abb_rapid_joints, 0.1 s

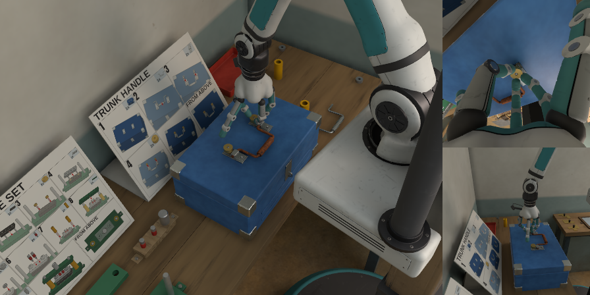R joints 3 31 125 0 24 164, 472 -23 181, -1 0 -100, -98 -22 1, 17, tips 0 -16 145, 109 -35 133, 10 13 146, -10 14 147, -109 -36 132. Torso joints 861. Base. Camera -197 744 1213, 48 -45 -75, -73 -68 -5
MoveAbsJ [3.3,31.3,125.3,-0.1,23.7,164.2], vmax, fine, tool0;
g_MoveTo 17.4;
Set_thumb [0.0,-16.4,145.2];
Set_index [108.9,-35.2,132.6];
Set_middle [9.8,13.5,146.5];
Set_ring [-10.2,13.6,146.7];
Set_little [-109.5,-35.6,132.2];
Set_torso [860.5];
Set_base [0.0,0.0,0.0];

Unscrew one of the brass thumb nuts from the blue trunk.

MoveAbsJ [3.3,31.4,125.4,-0.2,23.2,143.9], vmax, fine, tool0;
g_MoveTo 1.2;
Set_thumb [0.0,-13.9,144.6];
Set_index [103.1,-33.3,137.5];
Set_middle [6.9,9.7,144.4];
Set_ring [-6.3,9.6,144.2];
Set_little [-103.6,-33.6,137.1];
Set_base [0.1,0.0,0.0];
